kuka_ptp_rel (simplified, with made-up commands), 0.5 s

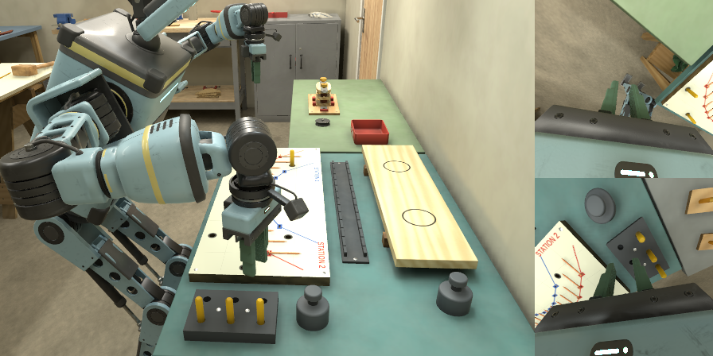R joints 140 81 -103 94 -86 97 -145, 452 -537 950, -1 1 -100, -38 -93 0, 30. L joints 139 81 -84 126 108 -108 68, 362 379 1023, -1 0 -100, 34 -94 0, 21. Torso joints 365. Base. Camera 531 -1129 1406, -8 89 -45, 100 8 -2

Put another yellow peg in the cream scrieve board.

R: PTP_REL {A1 1.39, A2 -1.02, A3 -4.87, A4 -9.14, A5 0.02, A6 -3.34, A7 -6.84}
L: PTP_REL {A1 -0.06, A2 0.01, A3 -0.04, A4 0.01, A5 -0.05, A6 0.05, A7 -0.02}
